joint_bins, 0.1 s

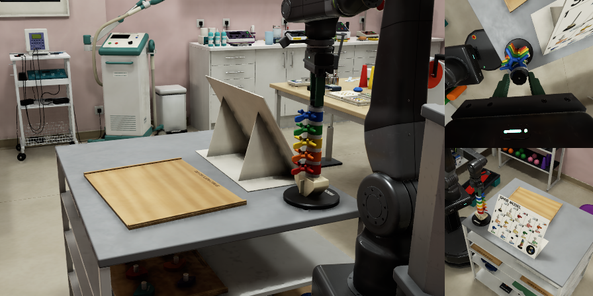R joints -17 13 84 0 83 -72, 460 53 273, 0 0 -100, 100 -3 0, 40. Torso joints 460. Base. Camera -787 415 528, 95 -9 -29, -10 -100 0

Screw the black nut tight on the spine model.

128 128 128 128 128 115 93 128 128 128 128
